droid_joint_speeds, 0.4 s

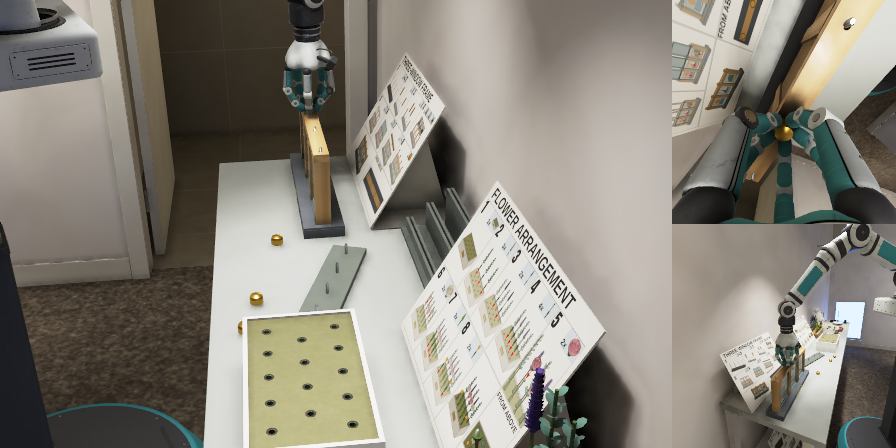R joints -14 59 81 0 40 -119, 657 152 201, 0 0 -100, -68 73 0, 20, tips 0 -18 146, 17 -6 146, 11 14 146, -10 15 147, -17 -5 146. Torso joints 882. Base. Camera -77 -1439 784, 40 80 -45, 89 -45 -2

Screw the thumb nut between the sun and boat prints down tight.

[0.00, 0.00, 0.00, -0.01, 0.00, 2.00, 0.97, 0.000, 0.005, -0.003, -0.007, 0.001, -0.004, -0.004, -0.005, -0.004, 0.003, -0.005, -0.004, 0.007, 0.002, -0.004, 0.000, 0.000, 0.000, 0.000]
